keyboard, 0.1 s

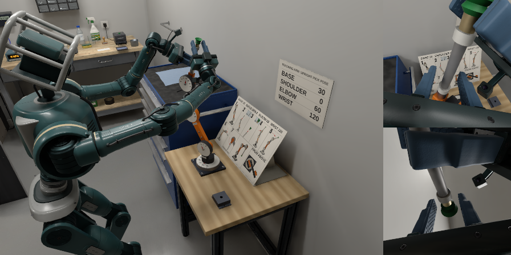R 14 293 1170, -22 -62 75, -91 -14 -38, 40. L -4 386 1190, 85 53 4, -5 15 -99, 40. Base. Camera 904, -3 52 85, 100 5 0

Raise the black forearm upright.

R> d3 f7 s10 L> a12 r6 s1 q1
